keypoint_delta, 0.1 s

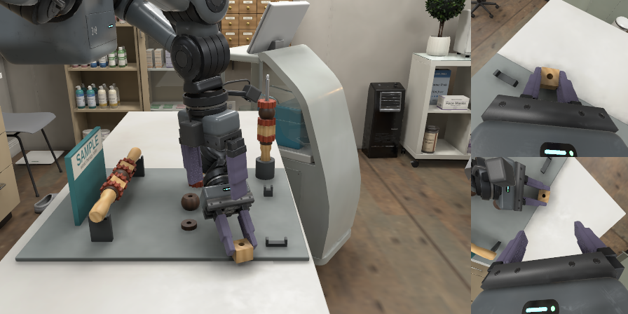R -33 291 635, 9 100 0, 72 -7 -69, 94. L 10 442 681, 29 60 -75, -93 0 -36, 33. Camera 476, 0 36 93, 100 0 0

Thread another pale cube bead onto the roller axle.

R500500500 L500496500531500512469500488
